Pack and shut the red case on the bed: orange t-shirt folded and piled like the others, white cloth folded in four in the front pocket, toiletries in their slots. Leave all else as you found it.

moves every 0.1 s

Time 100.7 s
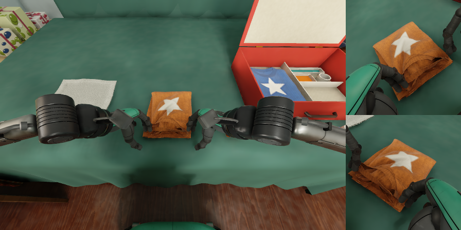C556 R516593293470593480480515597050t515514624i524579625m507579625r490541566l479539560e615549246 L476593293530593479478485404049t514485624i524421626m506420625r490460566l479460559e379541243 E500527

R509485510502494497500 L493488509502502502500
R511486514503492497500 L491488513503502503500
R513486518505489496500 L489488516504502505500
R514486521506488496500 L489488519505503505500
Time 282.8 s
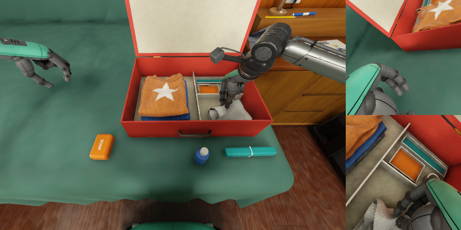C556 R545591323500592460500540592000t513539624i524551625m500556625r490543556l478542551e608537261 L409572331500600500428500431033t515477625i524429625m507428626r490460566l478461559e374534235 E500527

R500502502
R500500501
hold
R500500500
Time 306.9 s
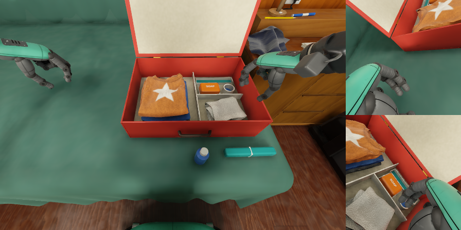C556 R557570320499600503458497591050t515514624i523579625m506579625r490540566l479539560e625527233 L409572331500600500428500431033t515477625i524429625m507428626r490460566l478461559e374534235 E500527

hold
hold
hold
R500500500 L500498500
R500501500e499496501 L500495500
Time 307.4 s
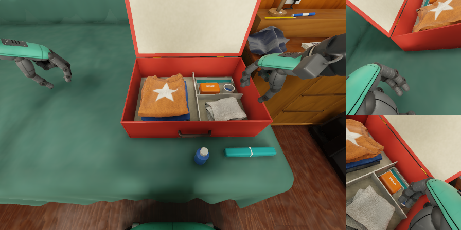C556 R557570319499600503461497592050t515514624i523579625m506579625r490540566l479539560e625527232 L409572331500600500428500431033t515477625i524429625m507428626r490460566l478461559e374534235 E500527

Re499492499 L500491499e502499500
R500500500e499488498 L500487499501500500500e503497499
Re498486498 L500485499e504494499
Re498484499 L500483500e505490500
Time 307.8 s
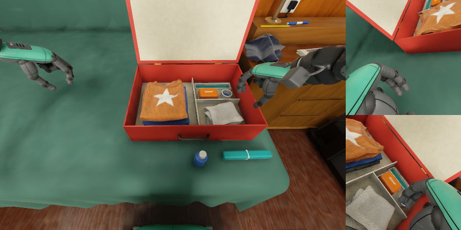C554 R557576322499600503461497592050t515514624i523579625m506579625r490540566l479539560e624529235 L409573334500600501428500431033t515477625i524429625m507428626r490460566l478461559e376538238 E500527

Re497482499 L500481500e506487500
Re497480499 L500480500e506486500
Re497480499 L500479500e507485500
Re496481499 L500480500e507485500
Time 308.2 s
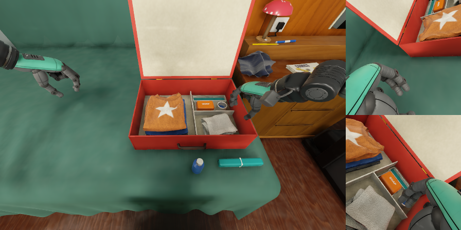C551 R557588327499600503461497592050t515514624i523579625m506579625r490540566l479539560e623533240 L409577340500600500428500431033t515477625i524429625m507428626r490460566l478461559e378545244 E500527

Re496480499 L500478500e508484500
Re495480500 L500479499e508484500
Re495480500 L500480500e508483500
Re495481500 L500482500e508483500
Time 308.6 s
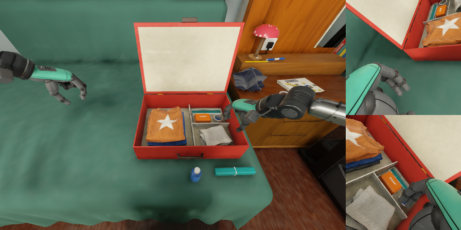C547 R557602334499600503461497592050t515514624i523579625m506579625r490540566l479539560e621538246 L409581346500600500428500431033t515477625i524429625m507428626r490460566l478461559e381551250 E500527

R500500500e494482500 L500484501e509484500
R500499500e494483500 L500486500e509485500
Re495486500 L500488500e508488500
R500499499 L500491500e506493501
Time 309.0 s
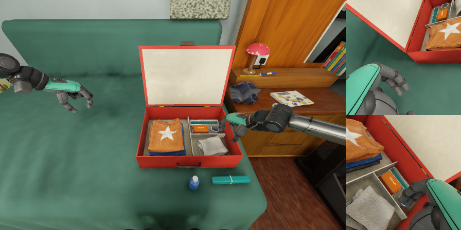C544 R557613339499600503461497592050t515514624i523579625m506579625r490540566l479539560e619542251 L409586351500600500428500431033t515477625i524429625m507428626r490460566l478461559e385556255 E500527

L500494501e505498501
Le504501501
L500499500
hold
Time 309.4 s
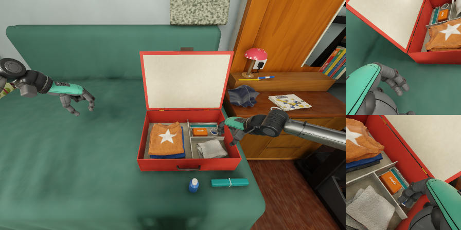C543 R557617340499600503461497592050t515514624i523579625m506579625r490540566l479539560e618544253 L409589353500600500428500431033t515477625i524429625m507428626r490460566l478461559e387559257 E500527

R500498500
hold
hold
R504498489501504500500t500502500i500499500m500499500
R507498477501507501500t501507500i500497500m500497500r500500499l500500499
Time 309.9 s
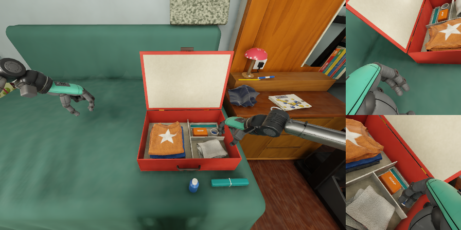C543 R558616339499600503463497593050t515514624i523579625m506579625r490540566l479539560e619544252 L409589353500600500428500431033t515477625i524429625m507428626r490460566l478461559e387559257 E500527

R509499469501509501500t500502500i500499500m500499500r500499500l499500500
R509499468501510501500r500499500
R509499467502510500500r500500501l500500501
R510499467501510500500r500501500
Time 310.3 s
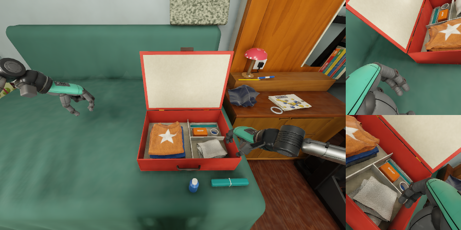C543 R561616328498600505475495597046t515517624i524578625m506578625r490540566l478539559e624542240 L409589353500600500428500431033t515477625i524429625m507428626r490460566l478461559e387559257 E500527

R509499467501510500500t500499500
R509501468501510500500
R508509469501509500500
R508519471500508500500
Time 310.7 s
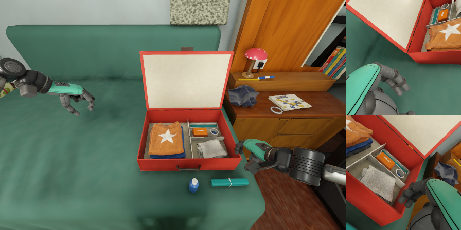C543 R565617312500600508490492599047t515516624i524578625m506578625r490541566l479539560e626539230 L409589353500600500428500431033t515477625i524429625m507428626r490460566l478461559e387559257 E500527

R506527478500506500500
R504532486500504500500
R502532493
R500531497500501500500
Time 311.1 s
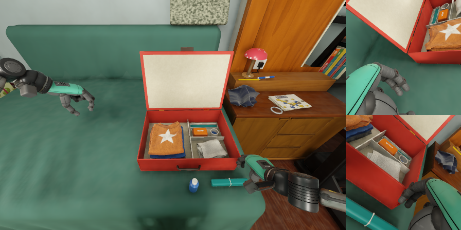C543 R567628306500600508497492600047t515516624i524578625m506578625r490541566l479539560e626542230 L409589353500600500428500431033t515477625i524429625m507428626r490460566l478461559e387559257 E500527

R499528500
R499524500
R500514499
hold
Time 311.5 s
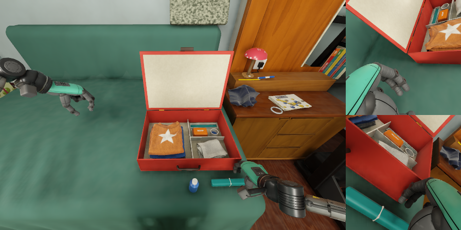C543 R567639305500600508497492600047t515516624i524578625m506578625r490541566l479539560e625546233 L409588353500600500428500431033t515477625i524429625m507428626r490460566l478461559e387559257 E500527

R501500500
hold
R500500500
R499503500e499499505
R499507500
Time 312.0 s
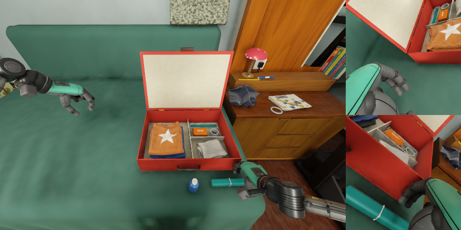C543 R567640305500600508497492600047t515516624i524578625m506578625r490541566l479539560e625546234 L409589353500600500428500431033t515477625i524429625m507428626r490460566l478461559e387559257 E500527

R499509501
R499512500
R499512501
R498512501
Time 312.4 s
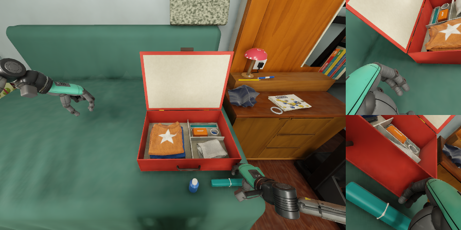C543 R567645306500600508497492600047t515516624i524578625m506578625r490541566l479539560e624549237 L409589353500600500428500431033t515477625i524429625m507428626r490460566l478461559e387559257 E500527

R498511500
R499509500500499500500
hold
R500501500
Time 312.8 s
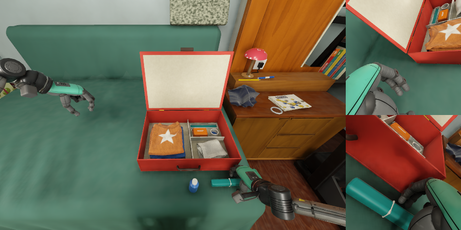C543 R566649306500600508497492600047t515516624i524578625m506578625r490541566l479539560e623551238 L409589353500600500428500431033t515477625i524429625m507428626r490460566l478461559e387559257 E500527

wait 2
Rt500506500i500495500m500495500
Rt500511500i500489500m500489500
Rt500512500i500488500m500488500
hold
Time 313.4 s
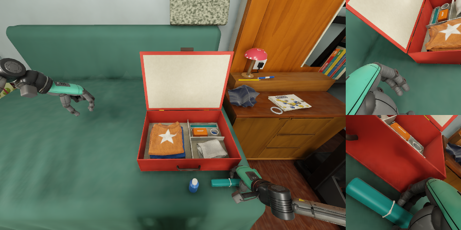C543 R566649306500600508497492600028t515525624i524569625m506568625r490541566l479539560e623551238 L409589353500600500428500431033t515477625i524429625m507428626r490460566l478461559e387559257 E500527

Rt500504499i500498499m500498499r500500499l500500499
Rt501508498i500497499m500497499r500500497l501500497
Rt501512497i499495499m500495498
Rr500500497l501501497
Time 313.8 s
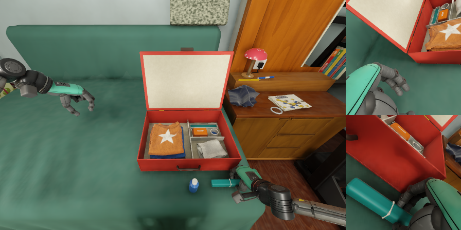C543 R566649306500600508497492600022t515529624i523566625m507566625r490540563l479539557e623551238 L409589353500600500428500431033t515477625i524429625m507428626r490460566l478461559e387559257 E500527

Rt501511497i499494499m499494498r500500497l501500497
Ri499493498m499493498r500500497l500500498
Rr500500497l500500498
Rr500500497l500500498
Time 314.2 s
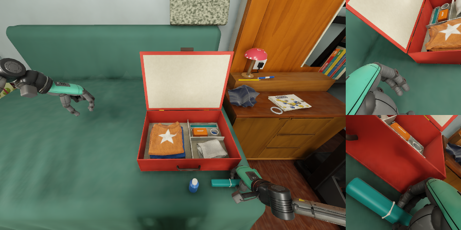C543 R566649306500600508497492600022t515529624i523565625m506565625r490540560l479539554e623551238 L409589353500600500428500431033t515477625i524429625m507428626r490460566l478461559e387559257 E500527

hold
Rt501512497m500495498r500501498l500501498
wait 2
R500491500i500495499r499501499l500501499
R500483499
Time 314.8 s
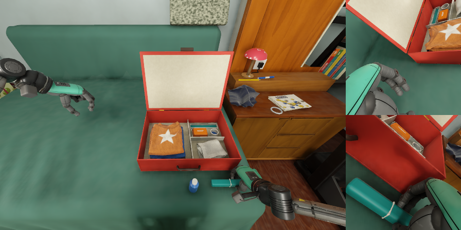C543 R566648306500600508497492600022t515528624i523565625m506565625r490541557l479541552e623550238 L409589353500600500428500431033t515477625i524429625m507428626r490460566l478461559e387559257 E500527

R500478499
R499477499t500512497r500501499l500501499
R499475500
R499474500
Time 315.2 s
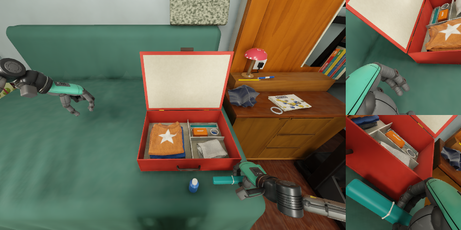C543 R566638306500600508497492600022t515529624i524565625m506565625r490542556l478542551e625546234 L409589353500600500428500431033t515477625i524429625m507428626r490460566l478461559e387559257 E500527

R499473500
R498472501
R498469506500501500500
R496468510
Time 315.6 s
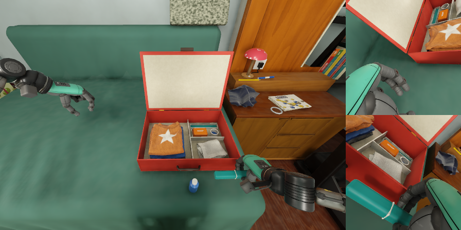C543 R565628306500600508497492600022t515529624i524565625m506565625r490542556l478542551e626541231 L409589353500600500428500431033t515477625i524429625m507428626r490460566l478461559e387559257 E500527

R495470514
R494475517501500501500
R494484520
R493491522501500500500
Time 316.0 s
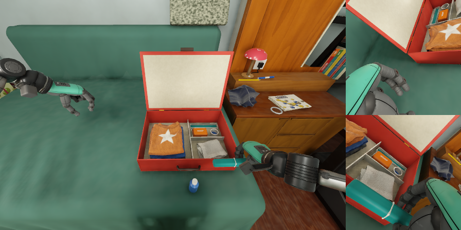C543 R563616314499600509498491600022t515529624i524565625m506565625r490542556l478542551e626541233 L409589353500600500428500431033t515477625i524429625m507428626r490460566l478461559e387559258 E500527

R492495526501500500500
R492496530502501500500e493505525
R492496534502501500500
R492496536502500500500
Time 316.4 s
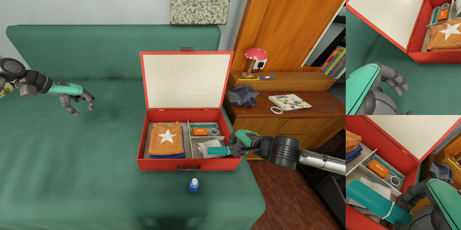C543 R560614326500599511498489599022t515529624i524565625m506565625r490542556l478542551e623543243 L409588353500600500428500431033t515477625i524429625m507428626r490460566l478461559e387559257 E500527

R491498537502500500500
R491498538503500500500
R492498537
R493498536503501500500
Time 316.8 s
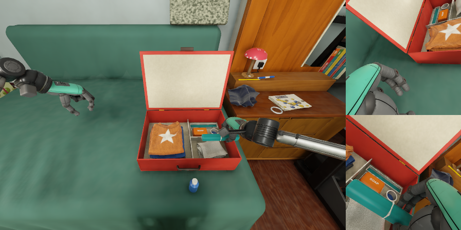C543 R556614340499599513498487599022t515529624i524565625m506565625r490542556l478542551e617546254 L409588353500600500428500431033t515477625i524429625m507428626r490460566l478461559e387559257 E500527

R494500535
R494502535502500500500
R495504535503500500500e483504522
R495506534e481504521
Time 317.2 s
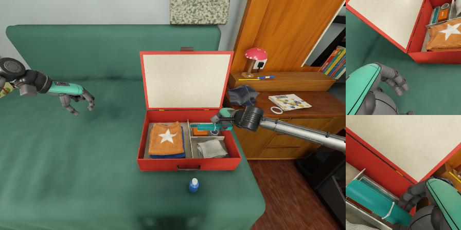C543 R553615357500599516499484599022t515529624i524565625m506565625r490542556l478542551e610549264 L409588353500600500428500431033t515477625i524429625m507428626r490460566l478461559e387559257 E500527

R495508533502500500500e480506520
R495510532502500500500e479507519
R497513529502501500500
R497512527502501500500
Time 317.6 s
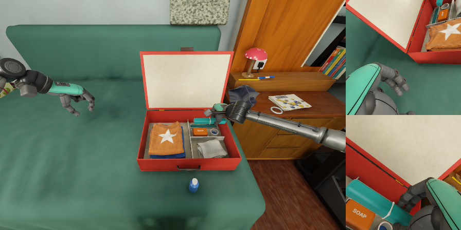C543 R552619371500598518499482598022t515529624i524565625m506565625r490542556l478542551e601552272 L409589353500600500428500431033t515477625i524429625m507428626r490460566l478461559e387559257 E500527

R498513523502500500500
R499513520
R500516516
R500517514
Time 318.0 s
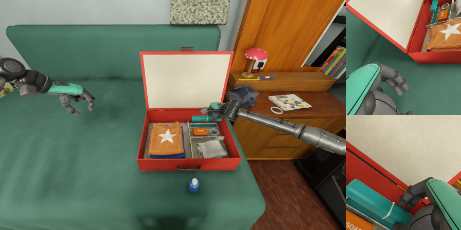C543 R551625380500598519499481598022t515529624i524565625m506565625r490542556l478542551e593555277 L409588353500600500428500431033t515477625i524429625m507428626r490460566l478461559e387559257 E500527

R500519512
R499520511t502512497i499494498r500501500
R499522508
R500519506
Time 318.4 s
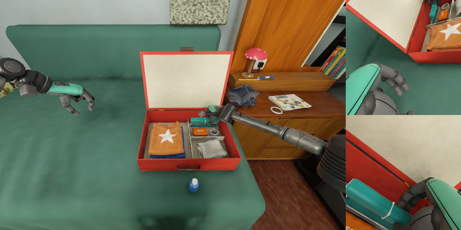C543 R550633385500598519499481598022t515529624i523565625m506565625r490543556l478542551e586560280 L409588353500600500428500431033t515477625i524429625m507428626r490460566l478461559e387559257 E500527

R501511504
R500504501
hold
hold
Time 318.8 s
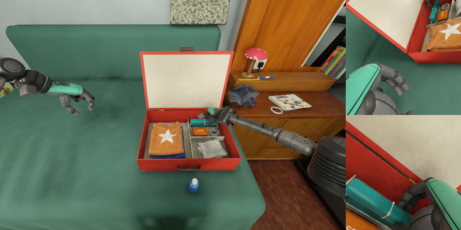C543 R551637386500598520499480598022t515529624i523565625m506565625r490543556l478542551e583561280 L409588353500600500428500431033t515477625i524429625m507428626r490460566l478461559e387559257 E500527

hold
R501501501
R501503502
R501505503500499501500
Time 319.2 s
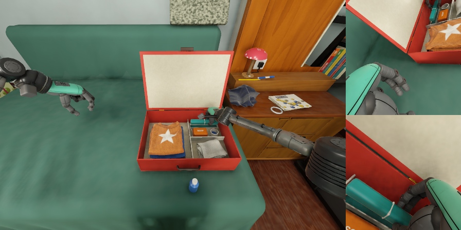C543 R551638386499598520499480598022t515529624i523565625m506565625r490543556l478542551e582561281 L409588353500600500428500431033t515477625i524429625m507428626r490460566l478461559e387559257 E500527

R501505503
R502504502
R501504502500499500500
R501505502
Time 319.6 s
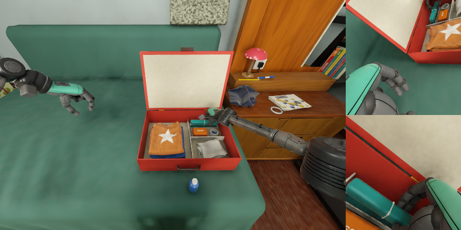C543 R551639387499598520498480598021t515528624i523565625m506564625r490543556l478542551e580562281 L409588353500600500428500431033t515477625i524429625m507428626r490460566l478461559e387559258 E500527

R500499500500500500500
hold
hold
hold
hold
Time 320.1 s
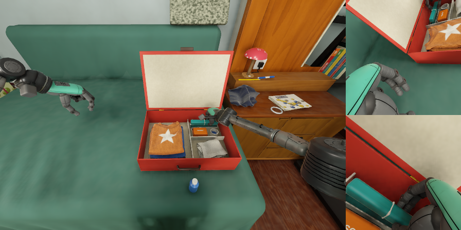C543 R551639387499598520498480598022t515528624i523565625m506565625r490543556l478542551e580562281 L409588353500600500428500431033t515477625i524429625m507428626r490460566l478461559e387559257 E500527

hold
R500500499500499500500
R500500499501499501500
R500499499502499501500t500512497
R500499499503499500500
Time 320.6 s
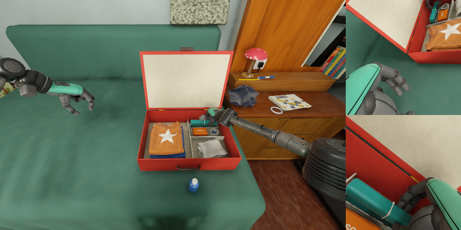C543 R551639387498598521497479598022t515528624i523565625m506565625r490543556l478542551e581563281 L409588353500600500428500431033t515477625i524429625m507428626r490460566l478461559e387559257 E500527

R500500500503500500500
R501500500504500500500
R501499500504500500500
R501500499504499500500
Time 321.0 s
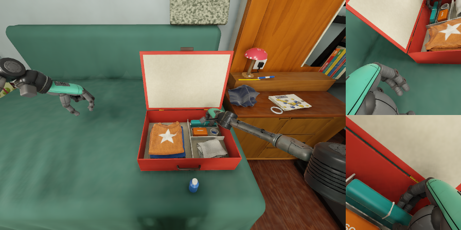C543 R551639387498596527496473596022t515528624i523565625m506565625r490543556l478542551e582564279 L409588353500600500428500431033t515477625i524429625m507428626r490460566l478461559e387559257 E500527

R500500500504499501500
R501500500504499500500
R501500500505500500500
R501501500505500500500
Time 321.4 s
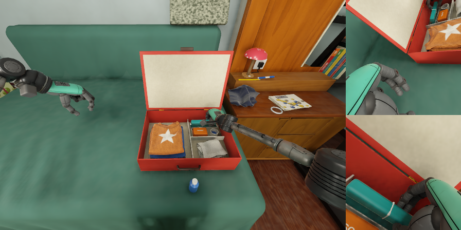C543 R552639387497594533496467594022t515528624i523565625m506565625r490543556l478542551e583567277 L409588353500600500428500431033t515477625i524429625m507428626r490460566l478461559e387559257 E500527

R501501500505499501500
R501501501505499501500
R501503501505499500500
R500503501505499500500
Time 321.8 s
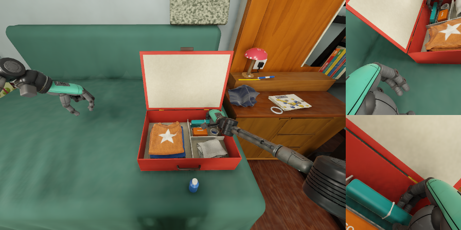C543 R552640388496592539494461592022t515528624i523565625m506565625r490543556l478542551e583571275 L409588353500600500428500431033t515477625i524429625m507428626r490460566l478461559e387559257 E500527

R501504501
R501505501502500501500
R500505500
R500506499
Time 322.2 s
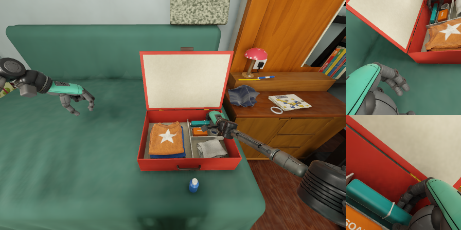C543 R552643388495591542494458591022t515528624i523565625m506565625r490543556l478542551e581574273 L409588353500600500428500431033t515477625i524429625m507428626r490460566l478461559e387559257 E500527

R500505500
R500504501
R501504500
hold
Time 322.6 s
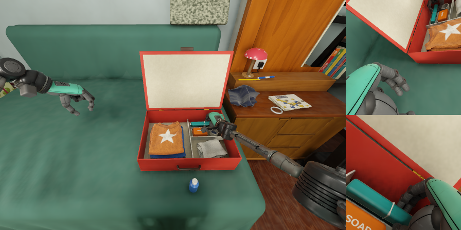C543 R552645389495591542494458591022t515528624i523565625m506565625r490543556l478542551e579575274 L409588353500600500428500431033t515477625i524429625m507428626r490460566l478461559e387559257 E500527

hold
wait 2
R499500501
R499501502
R499501502500501500500
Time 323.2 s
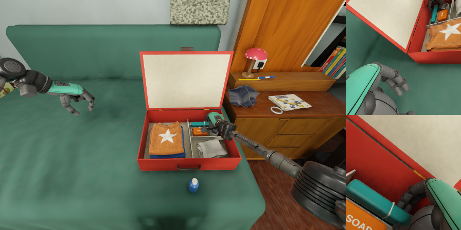C543 R552645389495591542494458591022t514528624i523565625m506565625r490543556l478542551e578575274 L409588353500600500428500431033t515477625i524429625m507428626r490460566l478461559e387559257 E500527

R500500500500500500500
R500500500500500500500
hold
hold
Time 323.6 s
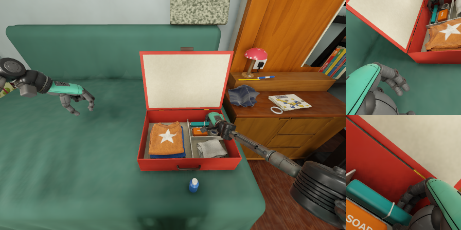C543 R552645389496591541495458591022t514528624i523565625m506565625r490543556l478542551e578575274 L409588353500600500428500431033t515477625i524429625m507428626r490460566l478461559e387559257 E500527

hold
hold
R500499501t501509498i500497500m500497500
R500498500t500503500i500499500m500499500
R500498499t500499500i500501500m500501500
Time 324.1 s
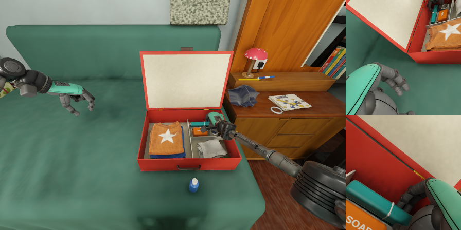C543 R552644389496591542495458591023t514527625i524565625m506565625r490543556l478542551e578575274 L409588353500600500428500431033t515477625i524429625m507428626r490460566l478461559e387559257 E500527

R500498498t500499500i500501500
R500499497t500498500i500502500m500502500
Rt500498500i500503500m500503500
Rt500497500i500504500m500504500
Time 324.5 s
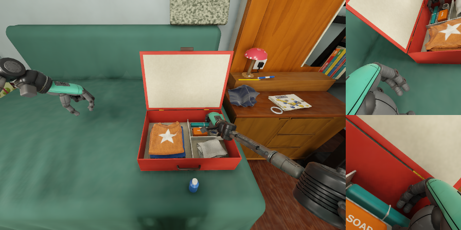C543 R552644388496591542495458591028t514525625i524568625m506568625r490543556l478542551e580575273 L409588353500600500428500431033t515477625i524429625m507428626r490460566l478461559e387559257 E500527

Rt500497500r500498502l500499502
Rt501498500m500502500r500498504l500499503
Rr500498507l501498506
Rm500501500l501499503
